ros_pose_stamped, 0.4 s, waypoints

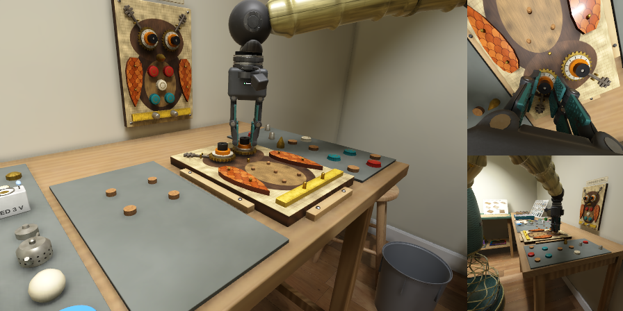R 709 -220 844, 0 0 -100, 67 74 0, 29. Camera 288 202 1008, 69 -64 -34, -67 -74 3
pose: {position: {x: 0.7091, y: -0.2195, z: 0.8440}, orientation: {x: 0.362, y: 0.932, z: 0.000, w: 0.000}}
gripper: {position: 0.0286}

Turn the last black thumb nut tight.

pose: {position: {x: 0.7088, y: -0.2201, z: 0.8428}, orientation: {x: -0.014, y: 1.000, z: 0.000, w: 0.000}}
gripper: {position: 0.0000}
